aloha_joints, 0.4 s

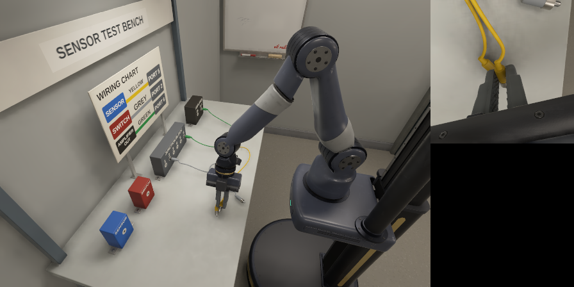R joints -17 34 106 32 38 -97, 416 188 920, 0 34 -94, -100 1 0, 12. Torso joints 535. Base. Camera 295 638 1583, 23 -73 -64, -96 -28 -2
[-0.302, 0.601, 1.848, 0.558, 0.664, -1.700, 0.11, 0.535, 0.000, 0.000, 0.000]

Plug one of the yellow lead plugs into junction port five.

[-0.195, 0.574, 1.717, 0.438, 0.723, -1.312, 0.00, 0.535, 0.000, 0.000, 0.000]
